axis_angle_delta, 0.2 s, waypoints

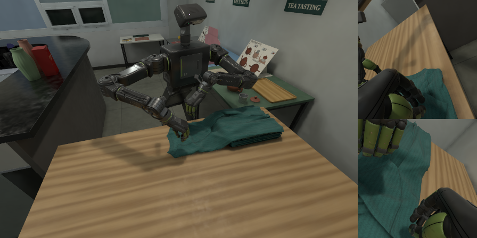R 448 -263 904, -3 -1 -100, 47 88 -2, 2, tips 15 39 124, 21 55 126, 4 56 125, -12 56 122, -28 58 109. L 324 -121 923, 0 1 -100, -7 100 1, 2, tips 15 -39 124, 21 -56 125, 4 -55 125, -12 -56 122, -28 -59 109. Base. Camera 979 -520 1488, -70 33 -63, 45 89 -3

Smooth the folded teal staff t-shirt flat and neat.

right position: 1.1 -0.1 -1.8; rotation: 0.10 -0.47 0.88 2.9; gripper: 0.2; thumb: 0.0 -0.1 0.0; index: 0.0 0.0 0.0; middle: 0.0 0.0 0.0; ring: 0.0 0.0 0.0
left position: -1.0 -3.4 -1.9; rotation: -0.09 -0.13 -0.99 2.5; gripper: 0.3; thumb: 0.0 0.1 0.0; index: 0.0 -0.1 0.0; middle: 0.0 0.0 0.0; ring: 0.0 0.0 0.0
base: 0.0 0.0 0.0
